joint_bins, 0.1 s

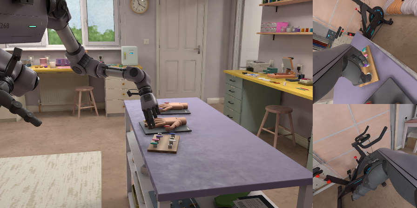R joints -15 -7 132 -48 -73 110, 390 -374 296, 78 -10 -62, -17 -98 -5, 96, tips 15 -12 123, 26 105 124, 5 106 125, -16 106 122, -40 102 103. L joints -11 41 101 69 -58 -76, 409 403 77, 27 11 -96, -38 93 0, 33, tips 14 -23 124, 23 -71 126, 5 -71 126, -11 -40 66, -27 -38 59. Torso joints 739. Base. Camera 843 -793 489, -31 92 -24, 95 32 0

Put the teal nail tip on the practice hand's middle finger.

128 128 128 128 128 128 255 128 128 128 128 128 128 128 128 128 128 128 128 128 128 128 137 114 126 120 116 122 89 128 128 128 128 128 128 128 129 128 128 128 128 128 128 128 128 128 128 128
